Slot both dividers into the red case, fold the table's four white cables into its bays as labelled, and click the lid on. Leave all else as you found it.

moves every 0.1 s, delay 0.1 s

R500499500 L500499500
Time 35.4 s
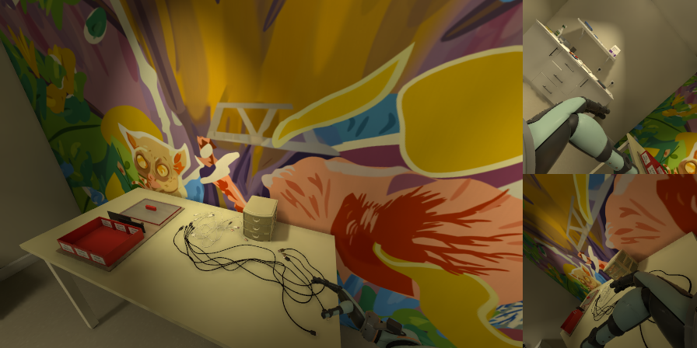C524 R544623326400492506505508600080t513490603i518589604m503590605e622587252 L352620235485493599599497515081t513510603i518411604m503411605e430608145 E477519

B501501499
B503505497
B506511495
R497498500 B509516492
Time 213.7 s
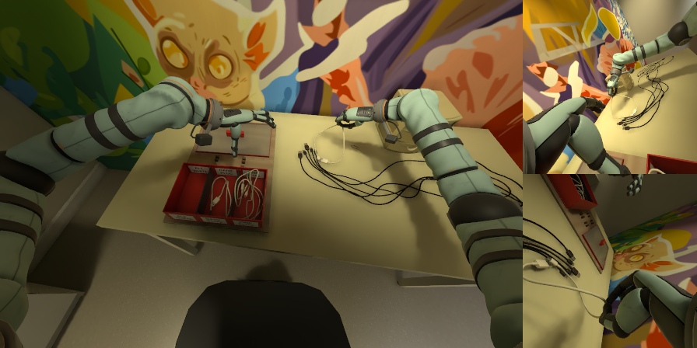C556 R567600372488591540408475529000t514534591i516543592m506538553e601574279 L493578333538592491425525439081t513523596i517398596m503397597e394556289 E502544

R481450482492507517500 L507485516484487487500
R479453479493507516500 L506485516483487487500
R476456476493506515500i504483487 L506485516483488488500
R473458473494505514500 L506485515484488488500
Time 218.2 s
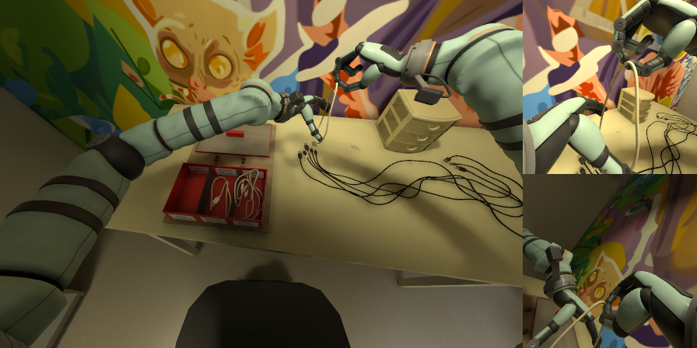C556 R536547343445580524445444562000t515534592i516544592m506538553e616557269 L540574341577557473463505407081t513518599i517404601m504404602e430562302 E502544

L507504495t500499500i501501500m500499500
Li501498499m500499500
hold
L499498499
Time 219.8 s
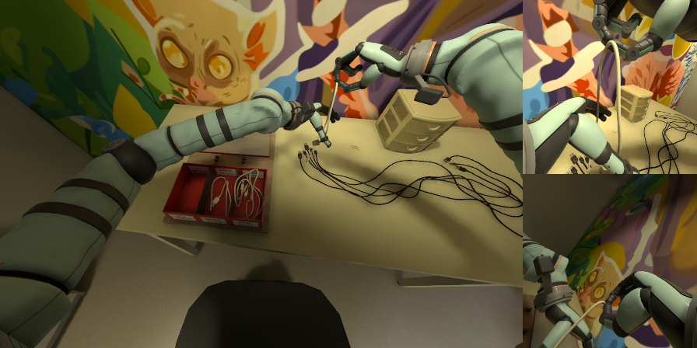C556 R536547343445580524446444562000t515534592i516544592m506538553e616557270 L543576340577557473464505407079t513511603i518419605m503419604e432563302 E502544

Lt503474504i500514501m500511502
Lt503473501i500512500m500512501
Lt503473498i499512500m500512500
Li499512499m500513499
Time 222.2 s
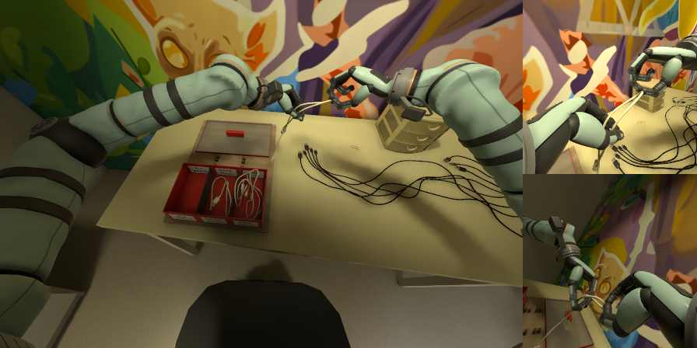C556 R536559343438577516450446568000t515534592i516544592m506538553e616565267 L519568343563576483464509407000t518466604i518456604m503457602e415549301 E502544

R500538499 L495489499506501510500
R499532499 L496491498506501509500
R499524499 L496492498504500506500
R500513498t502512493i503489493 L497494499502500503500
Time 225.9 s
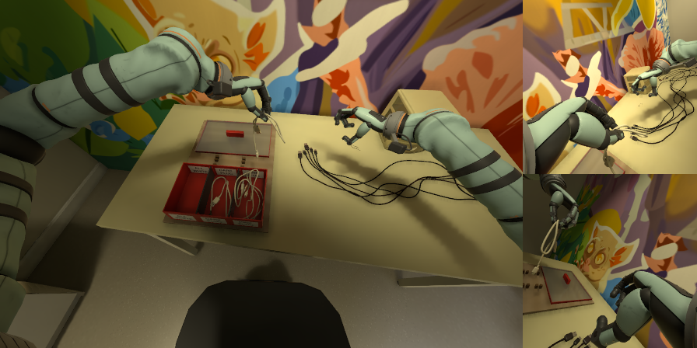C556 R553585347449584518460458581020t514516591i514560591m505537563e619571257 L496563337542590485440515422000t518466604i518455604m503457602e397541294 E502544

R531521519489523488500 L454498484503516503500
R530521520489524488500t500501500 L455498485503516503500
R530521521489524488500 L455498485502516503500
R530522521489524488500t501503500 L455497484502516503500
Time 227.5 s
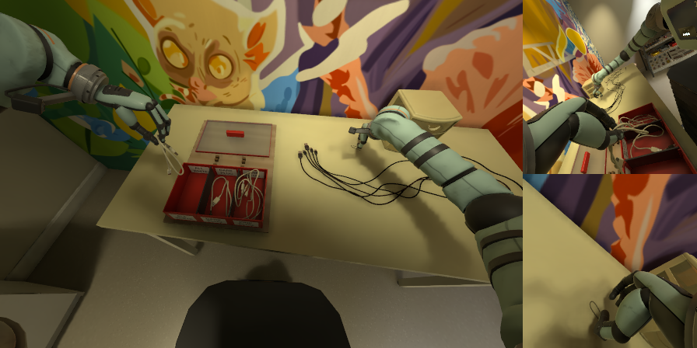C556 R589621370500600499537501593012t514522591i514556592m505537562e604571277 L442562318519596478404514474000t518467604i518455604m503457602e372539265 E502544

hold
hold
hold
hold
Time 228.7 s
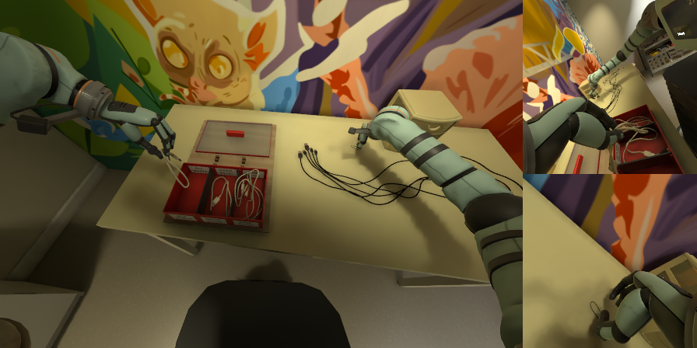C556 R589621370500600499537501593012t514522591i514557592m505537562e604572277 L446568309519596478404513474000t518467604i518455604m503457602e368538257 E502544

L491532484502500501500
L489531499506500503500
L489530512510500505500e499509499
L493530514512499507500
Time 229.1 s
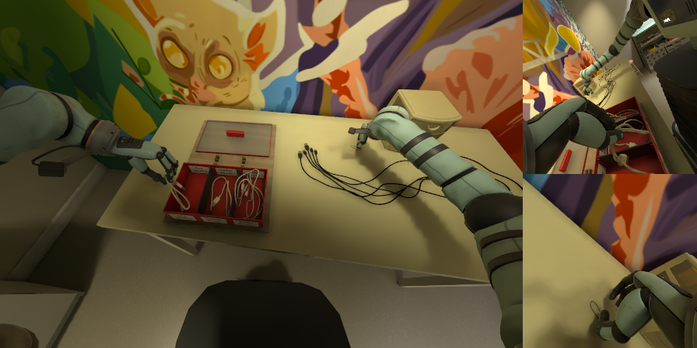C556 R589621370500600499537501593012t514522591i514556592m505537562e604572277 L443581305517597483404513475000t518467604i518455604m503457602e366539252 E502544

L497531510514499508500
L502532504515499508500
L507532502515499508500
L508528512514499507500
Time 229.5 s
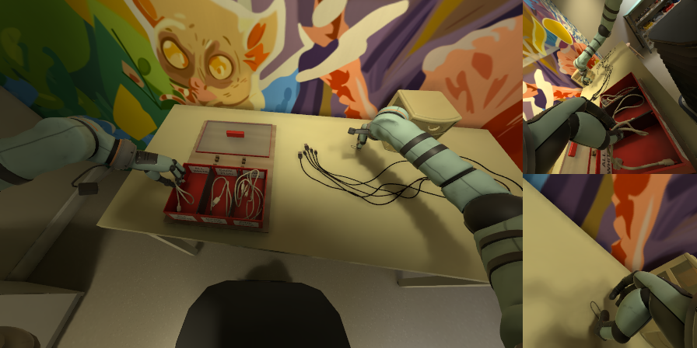C556 R589622370500600499537501593012t514522591i514557592m505537562e604572277 L441596310507600502403507476000t518467604i518456604m503457602e366544252 E502544

L507524524512499506500
L505522528510499505500
L502523526509499504500
L500525518508499504500
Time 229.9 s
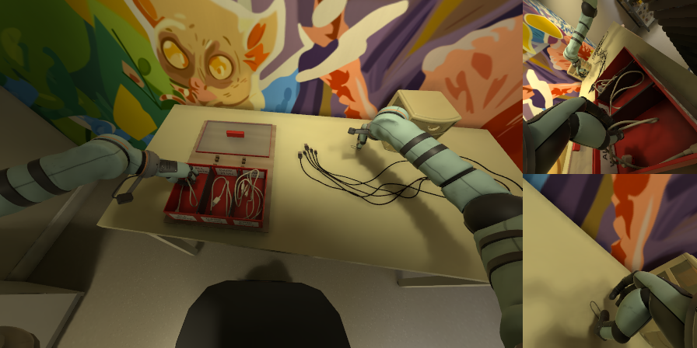C556 R589622370500600499537501593012t514522591i514557592m505537562e604572277 L443608320498598520403503475000t518467604i518456604m503457602e369555257 E502544

L498526509507499503500
L498518503505499502500
L498507500504500500500
L497493497503501496500
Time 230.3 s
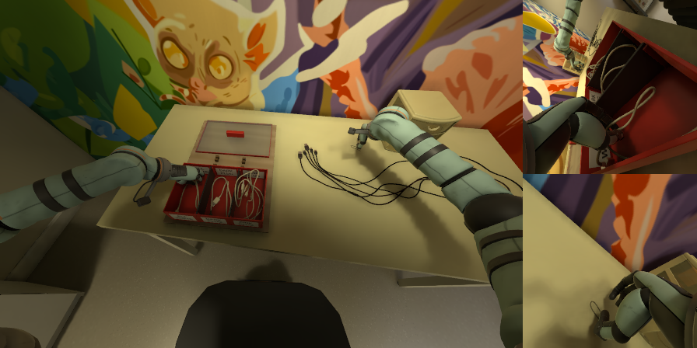C556 R589621370500600499537501593012t514522591i514557592m505537562e604572277 L442619325493595529403501475000t518467604i518456604m503457602e371564257 E502544

L497481494502502493500
L497479492502503493500
L497481494502503494500
L499489496501501496500
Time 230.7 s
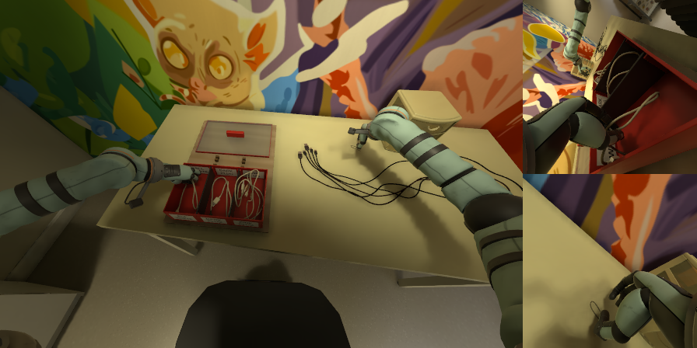C556 R589621370500600499537501593012t514522591i514557592m505537562e604572277 L441613324502595532403510478000t518467604i518456604m503457602e369559254 E502544

L500496499
hold
L500498499
hold
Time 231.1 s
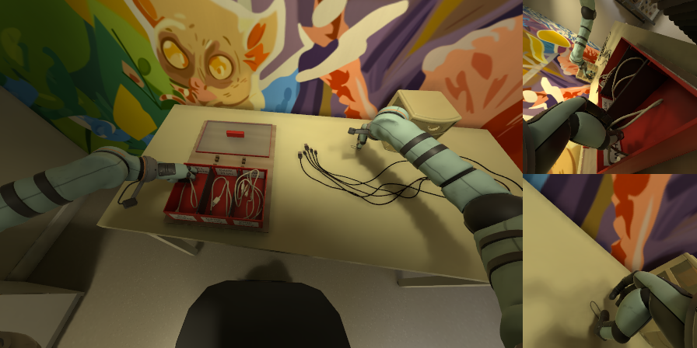C556 R589622370500600499537501593012t514522591i514557592m505537562e604572277 L441611323505594533403513479000t518467604i518456604m503457602e368558252 E502544

Lt500506501i500493501m500491503
Lt499513500i499493500m500490501
Li499490501m500489502
Li500489501m500486504
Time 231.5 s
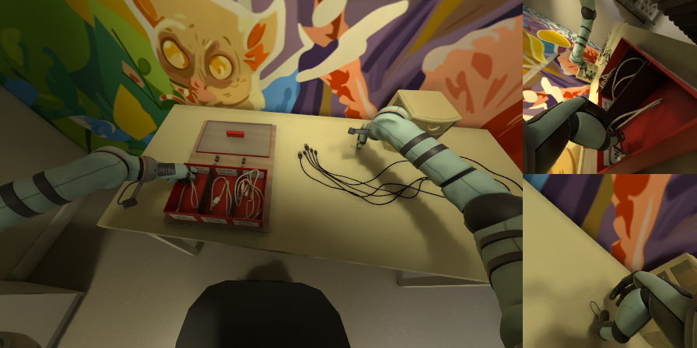C556 R589621370500600499537501593012t514522591i514557592m505537562e604572277 L441611323505594533403513479011t518474605i517450604m503450604e368557252 E502544

Lt500504500i500487501m500484504
Li501487501m500485503
Li501487500m500487500
Li501490500m500488499
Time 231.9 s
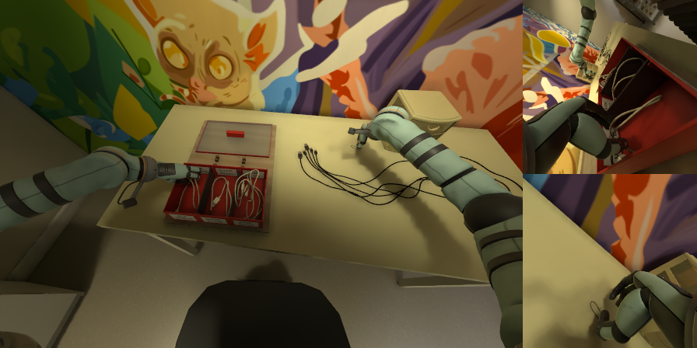C556 R589621370500600499537501593012t514522591i514556592m505537562e604572277 L441611323505594533403513478032t517480604i517437606m503434608e368557252 E502544

Lm500488498
Lm500488498
Lm500491498
hold
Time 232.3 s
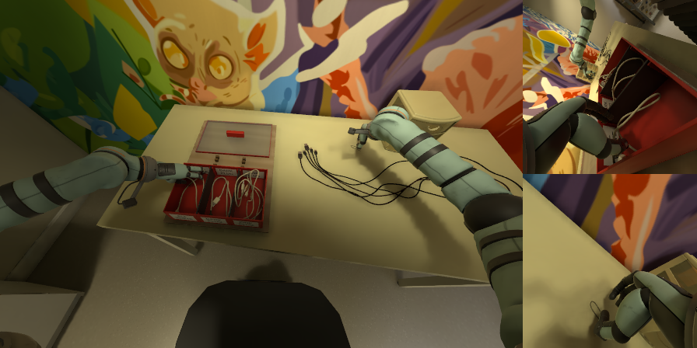C556 R589621370500600499537501593012t514522591i514556592m505537562e604572277 L441611323505594533403513478044t517480605i518427606m503419607e368557252 E502544

hold
hold
hold
L500491499
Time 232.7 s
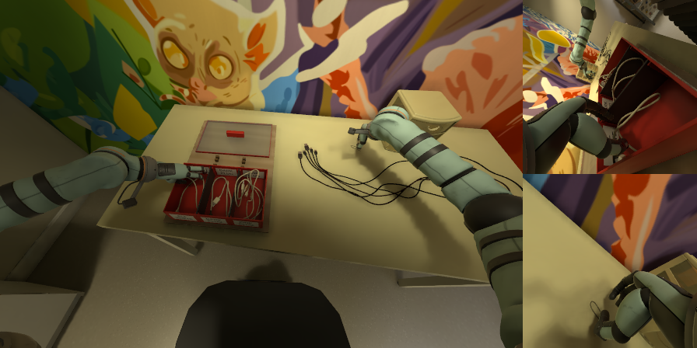C556 R589621370500600499537501593012t514522591i514557592m505537562e604572277 L441611323505594533403513478047t517480605i518427606m503414605e368557252 E502544

L500482499
L500475499
L501471499
L500473499
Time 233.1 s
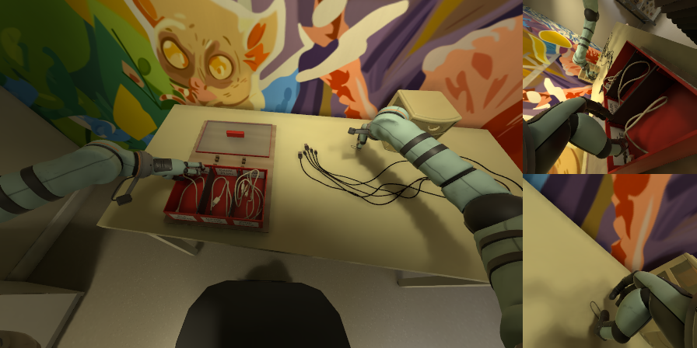C556 R589621370500600499537501593012t514522591i514557592m505537562e604572277 L441603323505594533403513478047t517480605i518427606m503414605e367551252 E502544

L500479499
L500488499
hold
hold
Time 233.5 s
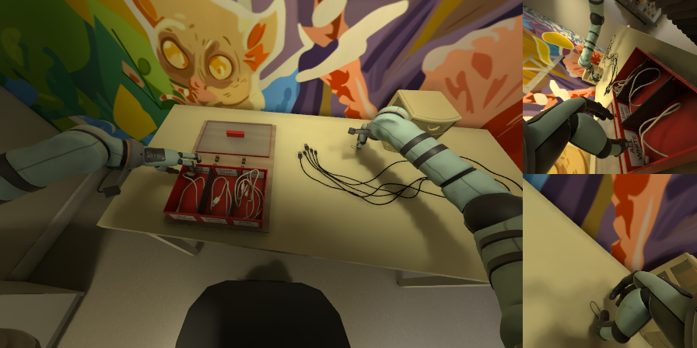C556 R589621370500600499537501593012t514522591i514556592m505537562e604572277 L441596323505594533403513478047t517480605i518427606m503414605e366548252 E502544

hold
hold
hold
R500505498501500500500
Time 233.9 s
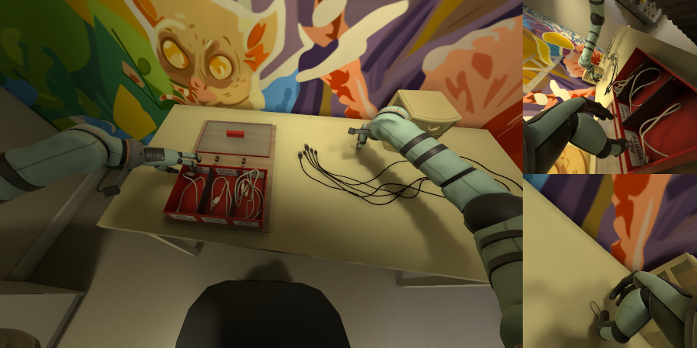C556 R589621370500600499537501593012t514522591i514557592m505537562e604572277 L441596323505594533403513478047t517480605i518427606m503414605e366548252 E502544

R499512498
R500513498
R500510499
R500508499
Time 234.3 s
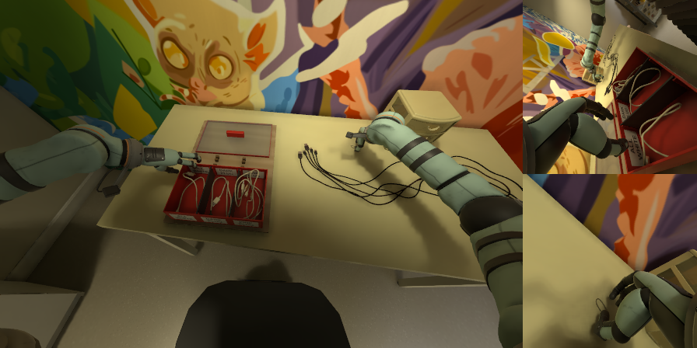C556 R589627370500600500537500593012t514522591i514557592m505537562e603574277 L441596323505594533403513478047t517480605i518427606m503414605e366548252 E502544

R500506499
hold
hold
hold
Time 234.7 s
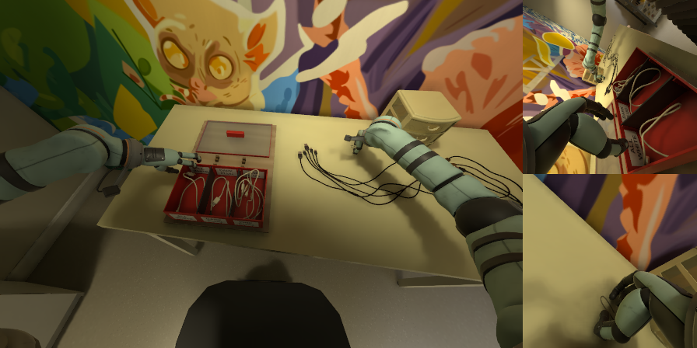C556 R589628370500600500537500593012t514522590i514556591m505537562e603575277 L441596323505594533403513479047t517480605i518427606m503414605e366548253 E502544

Rt500503500i500498501
Rt500505500i500496501
hold
Ri500496500
Ri500496500
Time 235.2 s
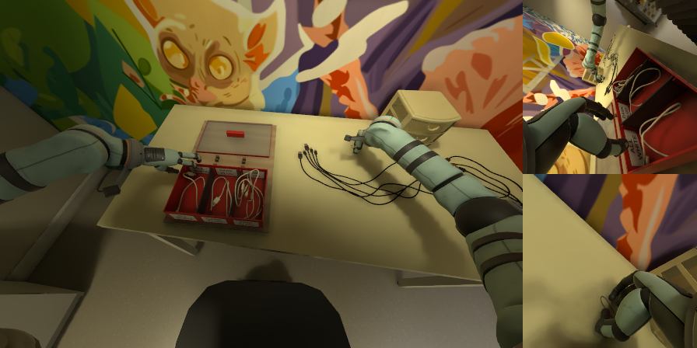C556 R589628370500600500537500593006t514526590i515553591m505537562e603575277 L441596323505594533403513478047t517480605i518427606m503414605e366548253 E502544

Rt500501500i500496501
Rt500502500i500496501
Ri500496501
Rt500503500i500496500
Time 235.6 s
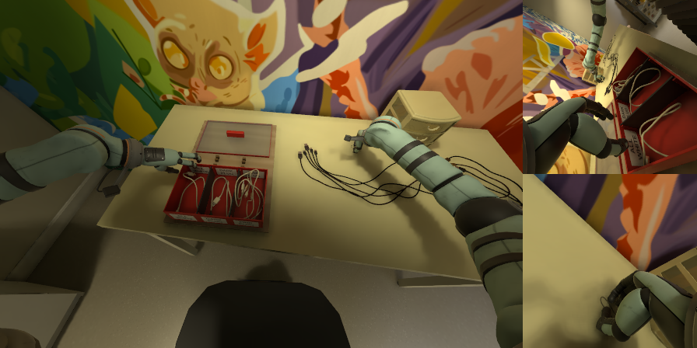C556 R589628370500600500537500593002t514528590i515549591m505537562e603575277 L441596323505594533403513478047t517480605i518427606m503414605e366548253 E502544

Rt500503500i500496500
Rt500504500i500496500
Rt500504500
Rt500504500i500496500
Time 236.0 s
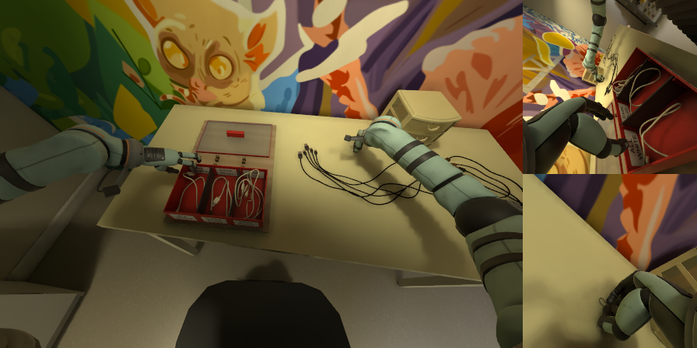C556 R589629370500600500537500593000t514531590i516545591m505537562e603575277 L441596323505594533403513478047t517480605i518427606m503414605e366548253 E502544

Rt500504500
Rt500504500i500497500
Ri501496499
Rt501505500
Rt501506496i501494496m500500499
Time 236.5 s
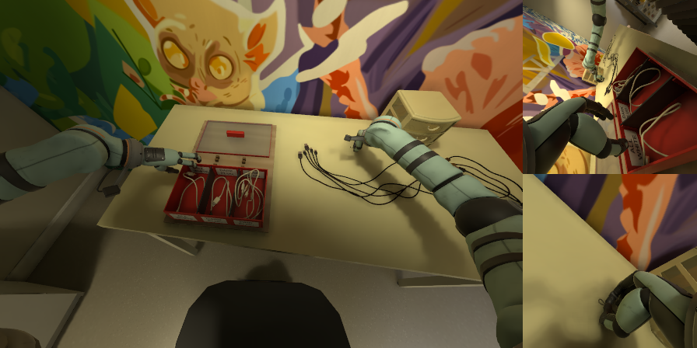C556 R589628370500600500537500593000t514534591i516543592m505537562e603575277 L441596323505594533403513478047t517480605i518427606m503414605e367548253 E502544

Rt502513491i502488491m500500497
Rt504518487i504484487
Rm500500497
Rt503517489m500500497
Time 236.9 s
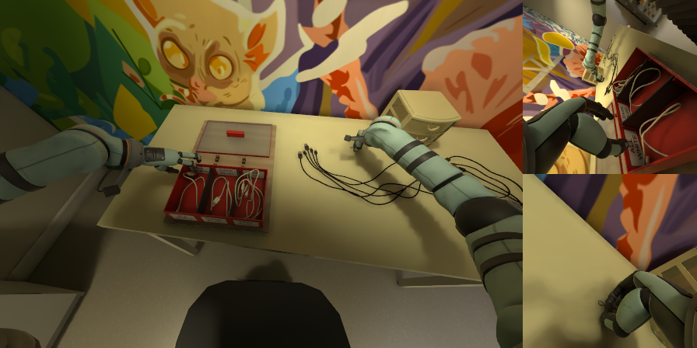C556 R589629370500600500537500593000t514535590i516541591m505537560e603575277 L441596323505594533403513478047t517480605i518427606m503414605e366548253 E502544

hold
Rm500500497
hold
Rm500500498
R501495499m500500498
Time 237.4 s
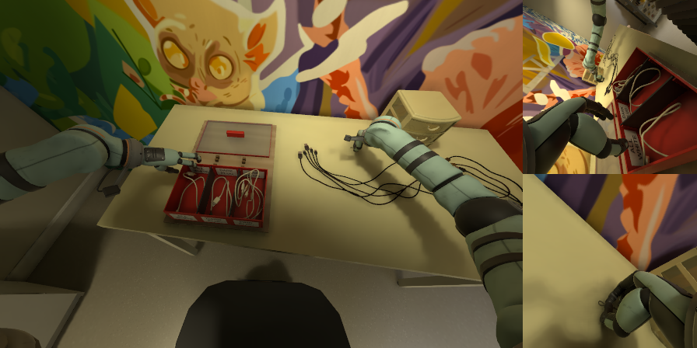C556 R589629370500600500537500593000t514535590i516541591m505537556e603575277 L441596323505594533403513479047t517480605i518427606m503414605e366548253 E502544

R501489499500501500500m500500498
R503487502502506501500
R505488504504512503500m500501498
R507492506506518504500
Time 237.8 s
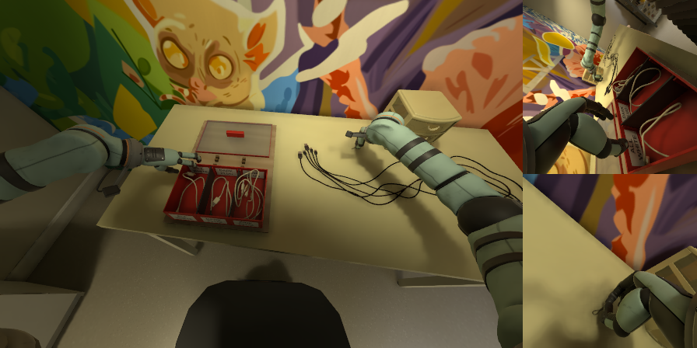C556 R590625371499600502543499590000t514536590i516542591m505537554e603574277 L441596323505594533403513478047t517480605i518427606m503414605e366548252 E502544

R509496508507522505500
R510498510507523505500
R510499510508523505500
R510498509508524505500t503515490i503487490m500500499
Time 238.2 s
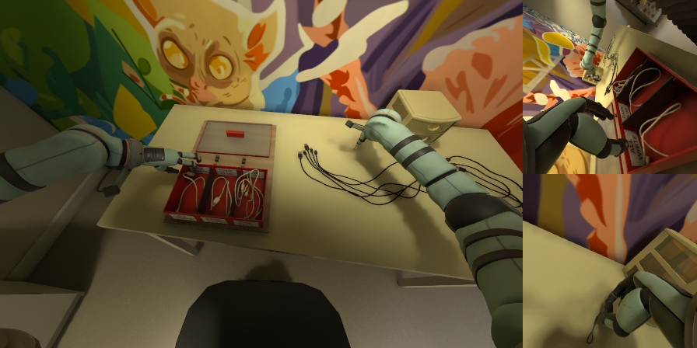C556 R594624376493599514570495571000t514536590i516542591m505538552e599575279 L441596323505594533403513478047t517480605i518427606m503414605e366548252 E502544

R509497509508524505500t502510493i502491493m500501498
R509498509508524505500t501505496i501496496
R509498509507524505500t501499499i501500500m500501498
R509498510507524504500i501501500m500499501
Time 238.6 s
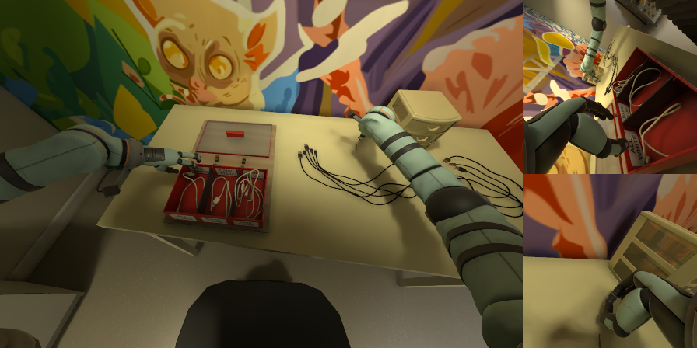C556 R598623381492596528591496541000t514535590i516542590m505539551e592577283 L441596323505594533403513478047t517480605i518427606m503414605e366548252 E502544

R508499509507522504500t501499499m500498504
R507502507506518504500m500498505
R505505505505513502500m500499504
R502507501503507501500t500504498i500497498m500500503
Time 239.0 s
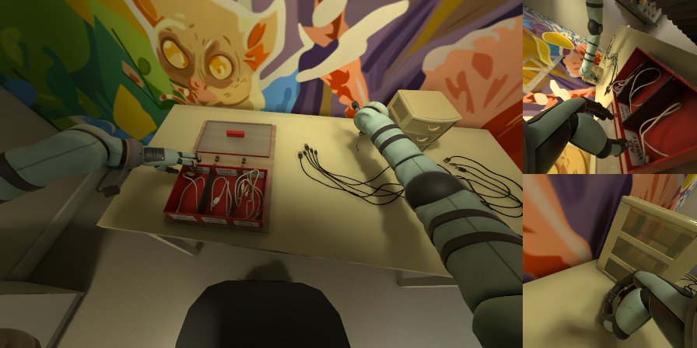C556 R601625385496592538599500512000t514533589i517543591m505537554e583573290 L441596323505594533403513478047t517480605i518427606m503414605e366548252 E502544

R501507498t502510494i502491493
R500504498t503516490i503486489m500501500
R500500498t503512493i503489492m500500498
Rt502508496i502493496
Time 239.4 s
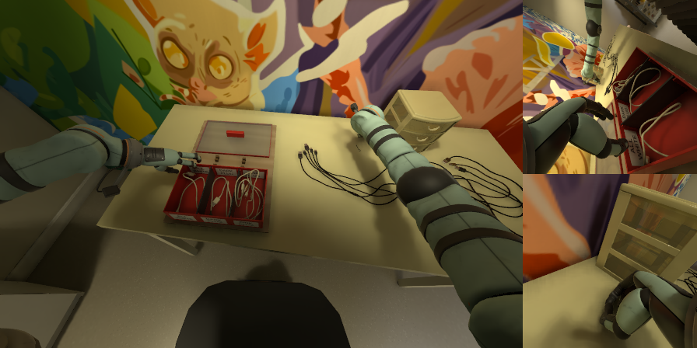C556 R602628386497592540600500508000t514534589i516543590m505537555e578572293 L441596323505594533403513478047t517480605i518427606m503414605e366548252 E502544

Rt501503499i501497499m500500498
Rt501500500i501500500m500500498
Rm500501499
Rm500500501
Rm500500503
R500498497t501504498i501497498
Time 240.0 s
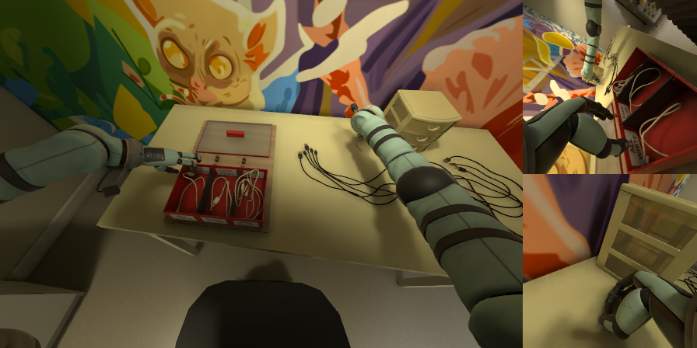C556 R602628386497592540600500508000t514533589i517543591m505538554e578572293 L441596323505594533403513478047t517480605i518427606m503414605e366548252 E502544

Rt502510494i502491493
R500499497t502512493i502489492m500500499
Rt501507496i501494496m500500498
Rt501501499i501498499m500500498
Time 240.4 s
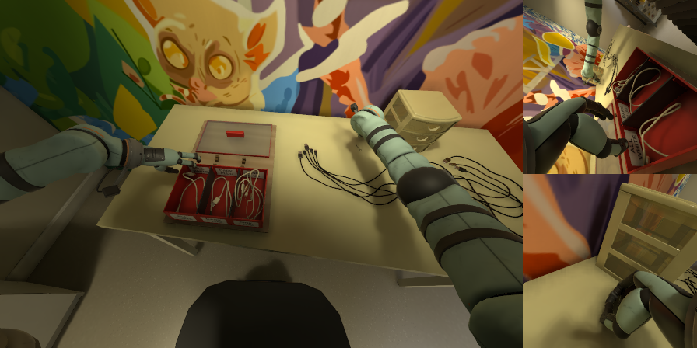C556 R602628386497592540600500508000t514535588i516543590m505537556e578572292 L441596323505594533403513478047t517480605i518427606m503414605e366548252 E502544

Rt501499501i501500501m500500498
R499494496m500500499
R495488494m500500501
R490486489500499501500i500500499m500500503
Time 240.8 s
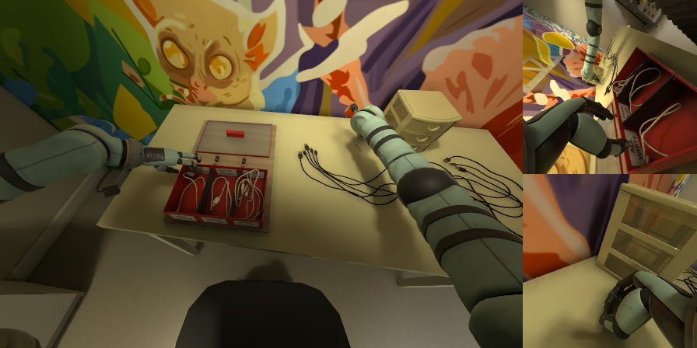C556 R601627385497592540600500508000t514533589i517543591m505537553e579573292 L441596323505594533403513478047t517480605i518427606m503414605e366548252 E502544

R485488482499497502500t500503498i500497498e521515484
R481491475499496504500t502510494i502491493e523518479
R479494470499495505500t502512492i502489492m500500498e519520477
R478494469499495505500t502507496i502494496e515518476
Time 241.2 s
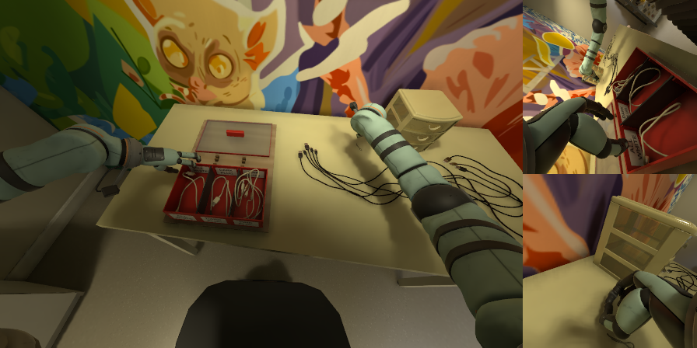C557 R594622376491592539599504512000t514534589i516543590m505537556e591582281 L441595323505594533403513479047t517480605i518427606m503414605e366547252 E502544

R477495468499495505500t501502499i501498499
R479496471499495505500t501499501i501501501m500500498
R482497475499495504500m500501500
R488498482499497503500t500499500m500500502
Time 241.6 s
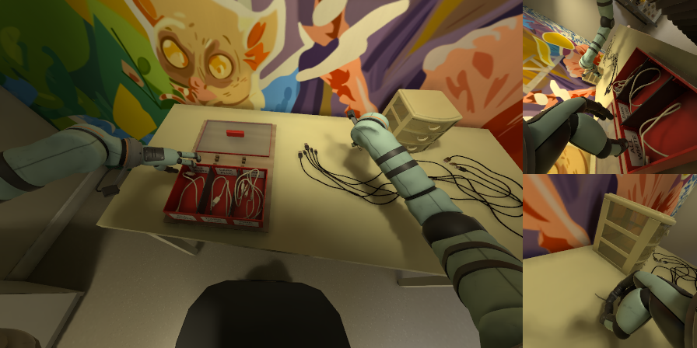C556 R584620364483591537597510520000t514534589i517543591m506537553e595589272 L441595323505594533403513479047t517480605i518427606m503414605e366547252 E502544

R495498492
Rt501507496i501494496m500499503
R500499499t502513492i502488491m500500501
Rt503515490i502487489m500500499
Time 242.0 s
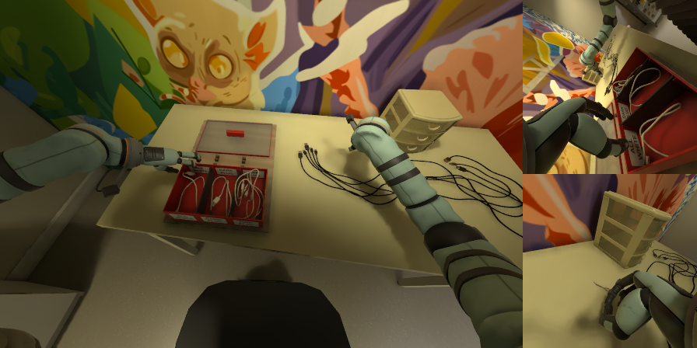C556 R582620361480591536597512522000t514534589i518543591m506537556e595590271 L441595323505594533403513478047t517480605i518427606m503414605e366547252 E502544

Rt504511493i499493494m500500499
Rt517520492i499507507m499498512
Rt528528490i499545513m498517542
Rt532535483i503570497m497561547
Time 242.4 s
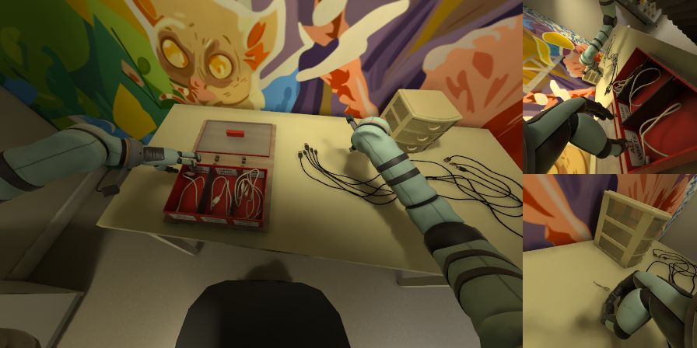C556 R582620360480591536597512522000t515536589i516544591m505536558e595590271 L441595323505594533403513478047t517480605i518427606m503414605e366547252 E502544

Rt521533480i505563486m499588520
Rt509526480i507535482m500573493
Rt501518486i505512490
Rt496511492i503502498m501508493
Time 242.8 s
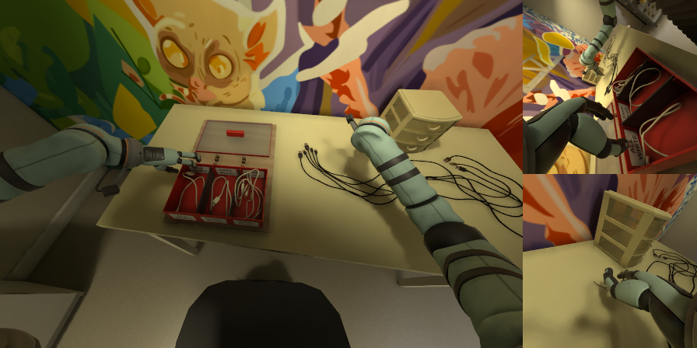C556 R582620360480591536597512522026t549575570i520615588m503614598e595590271 L441595323505594533403513478047t517480605i518427606m503414605e366547252 E502544

Rt497502501i502495505m500481511
Rt497492509i502488511m500433509
Rt492485514i502484512m501414476
Rt483483513i501482511m501435453
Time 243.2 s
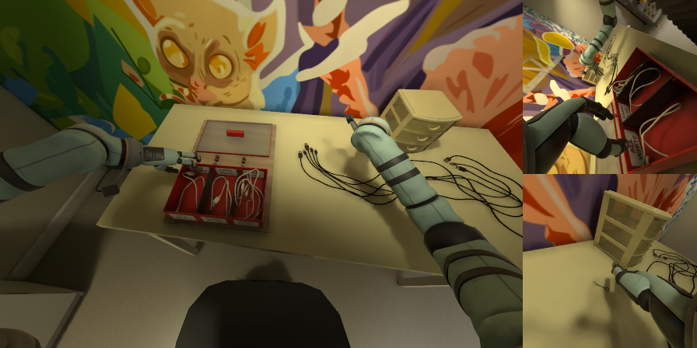C556 R582620360480591536597512522009t545583566i523612590m503598604e595590271 L441595323505594533403513478047t517480605i518427606m503414605e366547252 E502544

Rt484488507
Rt490494504i500491504
Rt497498501m500500494
Rt500499501m500501495
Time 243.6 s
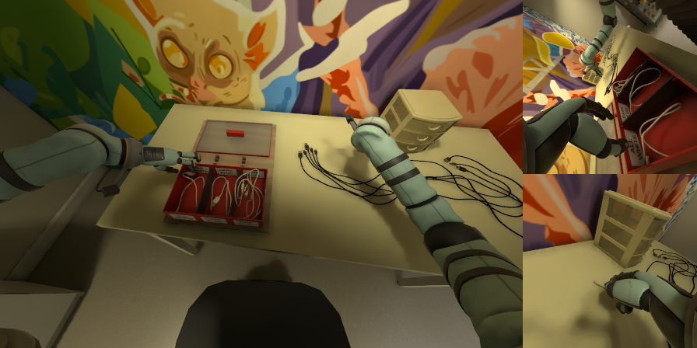C556 R582620360480591536597512521000t528567579i524594601m504533559e595590271 L441595323505594533403513478047t517480605i518427606m503414605e366547252 E502544

R499501499t500499500
R498505499
R498507499t499499500
R498507499
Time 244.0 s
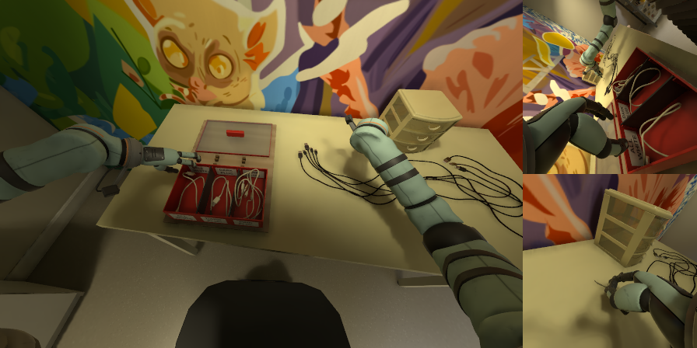C556 R581622360480591536597512521000t528566579i524592602m505534554e595590270 L441595323505594533403513478047t517480605i518427606m503414605e366547252 E502544

R499506499
R500504499
R500502499
hold
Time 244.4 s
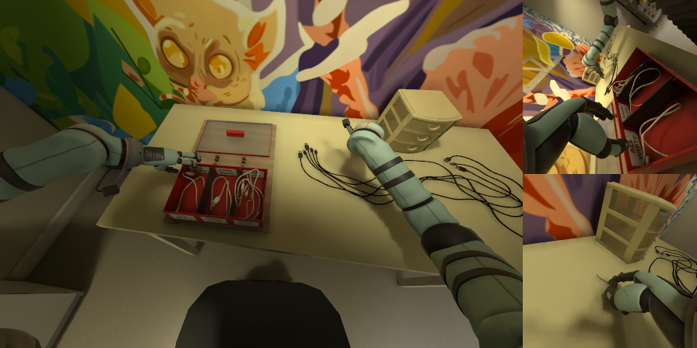C556 R581625361480591536597512521000t527565579i524592602m505534554e594591270 L441595323505594533403513478047t517480605i518427606m503414605e366547252 E502544

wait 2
Ri499500500
R501499500
hold
R500499500
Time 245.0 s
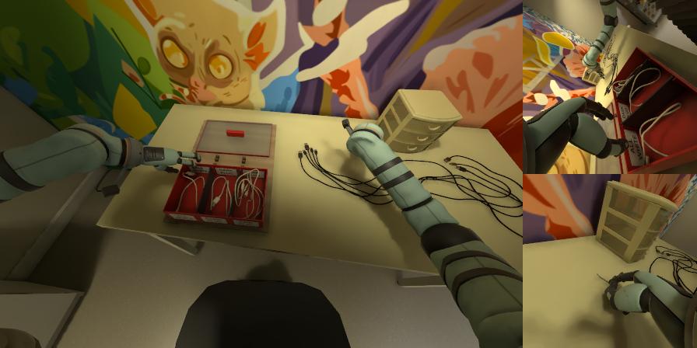C556 R581625361481591536597512521000t527565579i524592602m505534554e594591270 L441595323505594533403513478047t517480605i518427606m503414605e366547252 E502544

Ri500500499
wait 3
R501499499i500500501
hold
Ri500499501
R500500499i499500500
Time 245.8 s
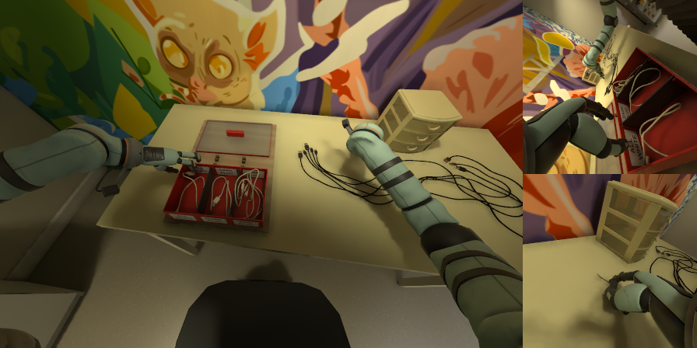C556 R581625361481591536597512521000t527565579i524593602m505534554e594591270 L441595323505594533403513479047t517480605i518427606m503414605e366547252 E502544

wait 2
R504499499
R507499499i499499501
R509499500
R511500500e507494500
